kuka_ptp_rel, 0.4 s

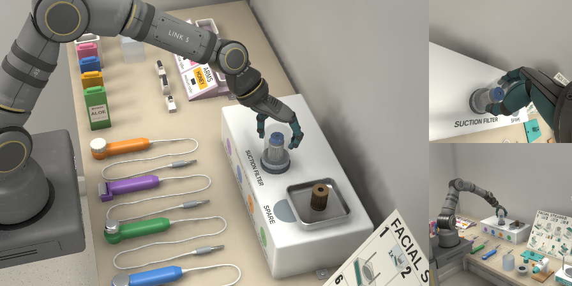R joints -27 33 -27 93 -16 29 53, 590 2 75, -1 3 -100, 83 -56 -2, 49, tips 14 10 104, 18 72 105, 3 72 105. Torso joints 567. Base. Camera 248 -866 960, 17 70 -70, 97 -25 -1

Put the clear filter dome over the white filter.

PTP_REL {A1 4.79, A2 19.07, A3 -2.66, A4 -31.74, A5 10.13, A6 38.42, A7 29.85}
GRIP(34.5)
